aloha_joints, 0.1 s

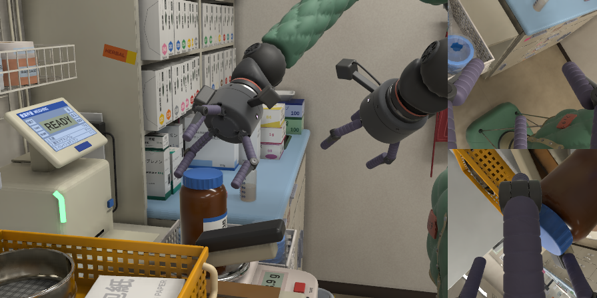R joints -32 37 36 68 74 22 -20, 565 314 267, 25 81 -53, -15 -51 -85, 102. L joints 25 -23 32 136 68 40 98, 352 140 275, 47 -67 -57, -12 -70 71, 85. Torso joints 252. Camera 368 982 473, 22 -94 -25, -97 -23 -1
[0.433, -0.398, 0.550, 2.373, 1.186, 0.690, 1.714, 0.83, -0.554, 0.637, 0.623, 1.179, 1.287, 0.385, -0.357, 1.00, 0.252]

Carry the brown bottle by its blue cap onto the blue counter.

[0.434, -0.397, 0.550, 2.373, 1.185, 0.691, 1.714, 0.83, -0.553, 0.638, 0.626, 1.176, 1.291, 0.387, -0.361, 0.61, 0.252]
